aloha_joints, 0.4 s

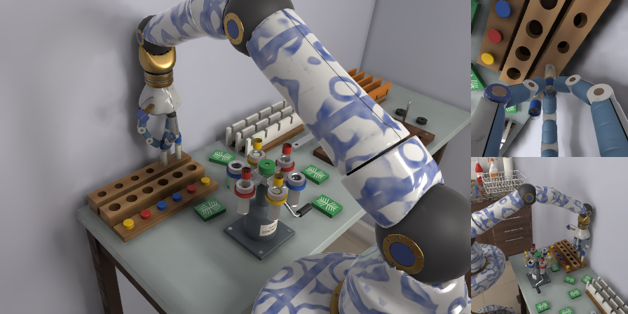R joints 5 56 -5 61 4 63 -8, 660 -74 106, 0 0 -100, 100 -1 0, 12, tips 0 -13 146, 12 7 146, -13 7 146. Torso joints 534. Base. Camera -12 408 653, 55 -60 -58, -71 -70 5
[0.080, 0.978, -0.082, 1.066, 0.071, 1.100, -0.143, 0.09, 0.000, -0.013, 0.146, 0.012, 0.007, 0.146, -0.013, 0.007, 0.146, 0.534, 0.000, 0.000, 0.000]

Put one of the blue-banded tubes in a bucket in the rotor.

[0.080, 0.932, -0.083, 1.038, 0.068, 1.173, -0.141, 0.00, 0.000, -0.006, 0.143, 0.002, 0.001, 0.141, -0.002, 0.001, 0.141, 0.534, 0.000, 0.000, 0.000]
